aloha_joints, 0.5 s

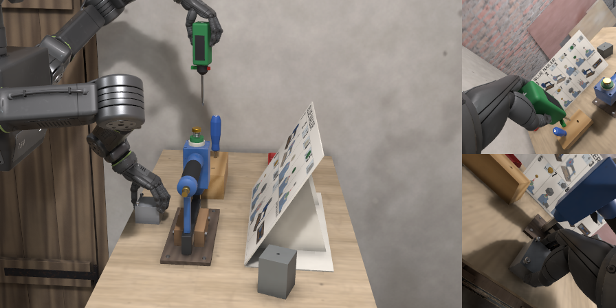R joints 98 -3 -121 117 51 -81 131, 376 73 835, 0 0 -100, 100 0 0, 55, tips 13 8 105, 17 75 105, 3 75 105, -11 75 102, -23 71 92. L joints 148 60 -115 103 105 -77 32, 485 267 1217, 0 -5 -100, -99 17 0, 36, tips 13 -17 104, 18 -65 106, 4 -66 105, -10 -58 102, -23 -61 92. Torso joints 679. Base. Camera 661 -1251 1463, -6 94 -34, 100 7 2
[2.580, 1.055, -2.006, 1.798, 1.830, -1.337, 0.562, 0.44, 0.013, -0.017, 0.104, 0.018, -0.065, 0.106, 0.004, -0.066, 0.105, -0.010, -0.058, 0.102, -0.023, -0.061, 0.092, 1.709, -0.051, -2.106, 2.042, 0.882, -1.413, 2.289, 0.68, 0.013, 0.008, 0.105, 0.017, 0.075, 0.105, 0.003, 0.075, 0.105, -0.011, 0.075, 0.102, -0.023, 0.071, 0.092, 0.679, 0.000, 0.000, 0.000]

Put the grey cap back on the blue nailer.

[2.584, 1.053, -2.004, 1.795, 1.833, -1.342, 0.561, 0.26, 0.015, -0.055, 0.087, 0.017, -0.041, 0.100, 0.004, -0.051, 0.100, -0.009, -0.056, 0.101, -0.023, -0.061, 0.092, 1.765, -0.029, -2.055, 2.076, 0.943, -1.427, 2.264, 0.50, 0.015, 0.035, 0.099, 0.017, 0.057, 0.104, 0.003, 0.067, 0.104, -0.011, 0.070, 0.102, -0.023, 0.071, 0.092, 0.678, 0.000, 0.000, 0.000]
